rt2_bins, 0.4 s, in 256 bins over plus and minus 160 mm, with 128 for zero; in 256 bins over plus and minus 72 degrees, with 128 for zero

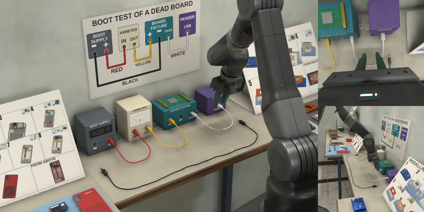R 587 -238 107, 35 -4 -94, -12 -99 0, 28. Camera -571 928 968, 70 -53 -47, -61 -79 -3

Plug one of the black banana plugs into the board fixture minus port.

0 90 79 110 128 129 127 191
